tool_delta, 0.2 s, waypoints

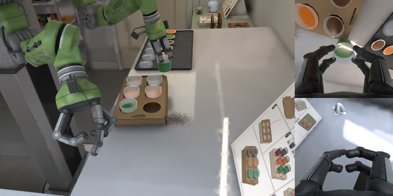R -148 365 358, 24 71 -66, -94 0 -34, 0, tips 0 0 147, 18 11 108, -18 11 108, -18 -11 108. L 25 412 881, 21 98 5, -21 0 98, 44, tips 19 30 146, 18 -30 146, -18 -29 146, -18 30 146. Base. Camera 545, -5 56 82, 100 9 0

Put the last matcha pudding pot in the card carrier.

R500500500500500500500t500500500i500500500m500500500r500500500 L529442492502501509485t500485496i500523493m500522493r500477493 B500500500
